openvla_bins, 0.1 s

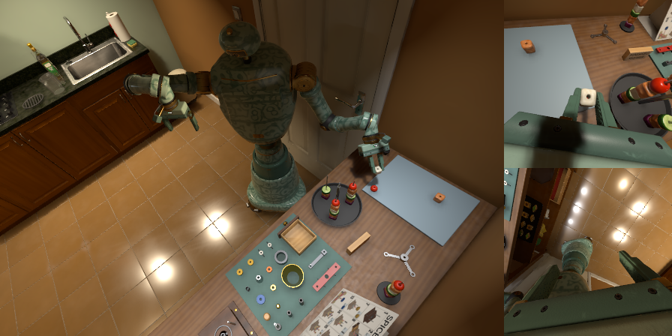R -287 -168 1063, 19 57 80, -97 -3 24, 110. L 544 4 1102, 28 95 17, -96 28 3, 26. Base. Camera 1980, -19 -57 -80

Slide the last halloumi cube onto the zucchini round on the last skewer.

128 128 128 128 128 128 255 113 129 122 130 137 138 55 128 128 128
